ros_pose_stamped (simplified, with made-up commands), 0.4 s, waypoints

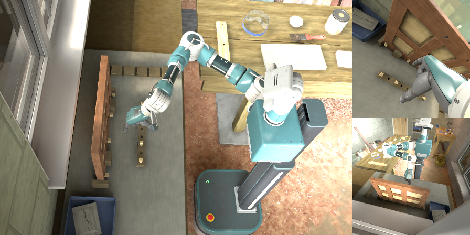R 557 -50 217, -16 0 -99, 99 -2 -16, 71, tips 15 -12 123, 15 105 124, 6 43 74, -10 39 68, -21 38 60. Base. Camera 559 686 1615, -10 -49 -86, -99 3 10
pose: {position: {x: 0.5573, y: -0.0499, z: 0.2174}, orientation: {x: -0.712, y: -0.698, z: 0.057, w: 0.057}}
gripper: {position: 0.0714}
thumb: {thumb_x: 0.0148, thumb_y: -0.0121, thumb_z: 0.1230}
index: {index_x: 0.0151, index_y: 0.1054, index_z: 0.1236}
middle: {middle_x: 0.0058, middle_y: 0.0432, middle_z: 0.0743}
ring: {ring_x: -0.0098, ring_y: 0.0392, ring_z: 0.0680}
little: {little_x: -0.0208, little_y: 0.0385, little_z: 0.0598}
base: {forward: 0.0000, left: 0.0000, turn_left: 0.000}

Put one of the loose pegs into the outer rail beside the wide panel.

pose: {position: {x: 0.5530, y: -0.0232, z: 0.1871}, orientation: {x: -0.714, y: -0.699, z: 0.031, w: 0.027}}
gripper: {position: 0.0439}
thumb: {thumb_x: 0.0149, thumb_y: 0.0057, thumb_z: 0.1248}
index: {index_x: 0.0151, index_y: 0.0839, index_z: 0.1254}
middle: {middle_x: 0.0058, middle_y: 0.0432, middle_z: 0.0741}
ring: {ring_x: -0.0097, ring_y: 0.0402, ring_z: 0.0666}
little: {little_x: -0.0208, little_y: 0.0395, little_z: 0.0598}
